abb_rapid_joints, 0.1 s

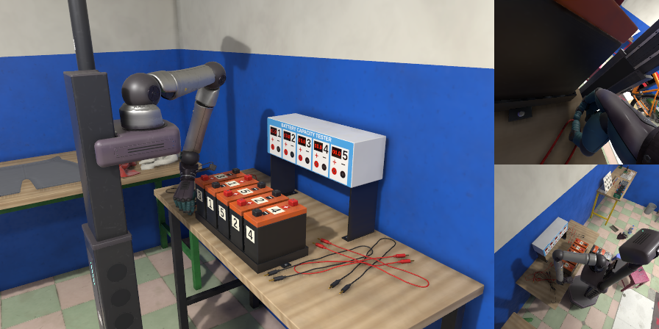R joints -25 87 20 97 133 -46 34, 250 140 816, 5 -5 -100, -67 -74 0, 0, tips 17 35 106, 20 48 107, 6 45 63, -10 42 56, -22 42 51. Torso joints 918. Base. Camera -305 -1214 1502, 49 81 -32, 85 -52 -2
MoveAbsJ [-24.8,87.2,19.9,97.0,133.0,-46.2,34.0], vmax, fine, tool0;
g_MoveTo 0.0;
Set_thumb [17.3,35.0,106.1];
Set_index [20.0,47.8,107.1];
Set_middle [6.4,44.9,62.7];
Set_ring [-10.3,42.2,56.1];
Set_little [-22.0,41.8,50.7];
Set_torso [918.2];
Set_base [0.0,0.0,0.0];

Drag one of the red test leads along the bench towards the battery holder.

MoveAbsJ [-24.3,82.1,20.7,102.0,133.1,-46.1,35.4], vmax, fine, tool0;
Set_thumb [18.3,45.9,100.0];
Set_index [21.9,37.5,99.7];
Set_middle [6.4,44.7,62.7];
Set_ring [-10.6,42.4,55.9];
Set_little [-21.5,41.6,50.7];
Set_base [0.0,0.2,0.0];
